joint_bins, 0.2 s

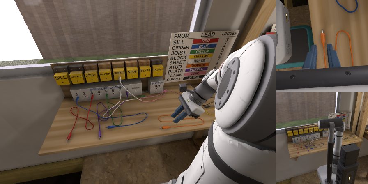R joints 35 -3 126 26 76 -134, 349 -89 77, 3 50 -86, 100 -4 1, 20. Torso joints 270. Base. Head -9 38. Camera 9 137 514, 78 -12 -61, -15 -99 0

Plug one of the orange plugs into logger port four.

128 131 129 128 126 123 47 128 128 128 128 128 128
